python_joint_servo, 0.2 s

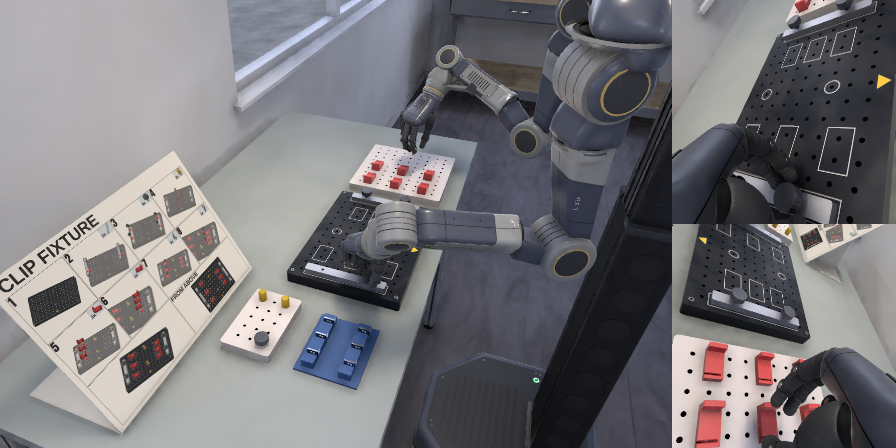R joints 34 13 -5 96 40 -104 -78, 407 -265 82, 0 0 -100, 50 87 0, 25, tips 15 27 124, 24 66 125, 7 67 125, -10 40 66, -22 39 60. L joints 28 -1 -1 99 36 -88 -72, 389 235 33, 0 -1 -100, -67 74 0, 29, tips 14 -24 124, 24 -68 125, 6 -69 125, -10 -42 57, -22 -40 52. Torso joints 724. Base. Camera 196 962 709, 28 -76 -59, -94 -35 1
right.servo_j([0.599, 0.219, -0.094, 1.668, 0.690, -1.807, -1.359])
right.gripper.move(0.025)
right.move_thumb(0.015, 0.027, 0.124)
right.move_index(0.024, 0.066, 0.125)
right.move_middle(0.007, 0.067, 0.125)
right.move_ring(-0.010, 0.040, 0.066)
right.move_little(-0.022, 0.039, 0.060)
left.servo_j([0.487, -0.014, -0.024, 1.736, 0.624, -1.528, -1.259])
left.gripper.move(0.029)
left.move_thumb(0.014, -0.024, 0.124)
left.move_index(0.024, -0.068, 0.125)
left.move_middle(0.006, -0.069, 0.125)
left.move_ring(-0.010, -0.042, 0.057)
left.move_little(-0.022, -0.040, 0.052)
torso.move(0.724)
base.move(0.000, 0.000, 0.000)

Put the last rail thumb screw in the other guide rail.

right.move_index(0.024, 0.066, 0.126)
right.move_middle(0.007, 0.066, 0.125)
right.move_little(-0.021, 0.039, 0.060)
left.gripper.move(0.031)
left.move_thumb(0.015, -0.024, 0.124)
left.move_index(0.024, -0.069, 0.125)
left.move_middle(0.006, -0.070, 0.125)
left.move_ring(-0.010, -0.041, 0.063)
left.move_little(-0.021, -0.040, 0.056)
